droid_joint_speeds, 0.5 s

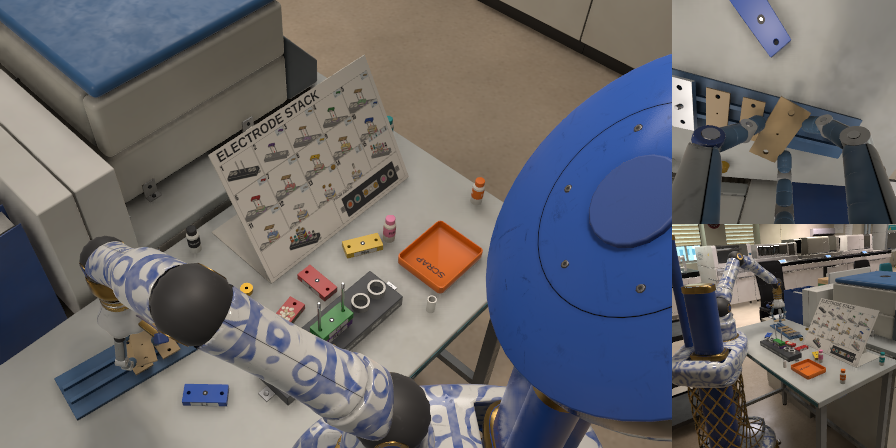R joints 5 41 -38 99 32 51 -74, 470 -259 939, 1 -1 -100, 95 30 0, 47, tips 0 -32 147, 27 16 146, -26 16 146. Torso joints 575. Base. Camera 173 466 2111, -5 -64 -77, -100 8 0

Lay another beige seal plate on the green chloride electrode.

[-0.11, -0.44, -0.41, 0.50, -0.12, -0.01, 0.35, 0.77, 0.000, 0.000, 0.000, 0.002, -0.001, 0.000, -0.002, -0.001, 0.002, -0.001, 0.000, 0.000, 0.000]
